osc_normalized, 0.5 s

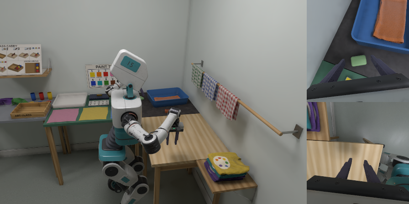R 330 -271 132, 1 14 -99, -100 9 0, 47. L 244 733 77, 38 19 -90, 45 -89 0, 102. Base. Camera -34 -1416 1024, 18 88 -44, 98 -18 2

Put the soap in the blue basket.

[0.000, 0.000, 0.000, 0.000, 0.000, 0.000, 0.27, 0.000, 0.001, -0.178, 0.000, 0.000, 0.000, -0.60, 0.000, 0.000, 0.000]
